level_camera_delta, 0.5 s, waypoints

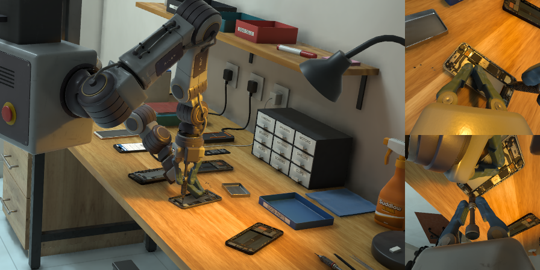R 24 617 1584, 0 100 0, 96 0 28, 12. L 63 673 1641, 69 64 -34, -44 0 -90, 0. Base. Camera 688, 3 30 95, 99 -11 0

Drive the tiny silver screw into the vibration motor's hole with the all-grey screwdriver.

R502502497500655500488 L498504499500500501500 B500500500
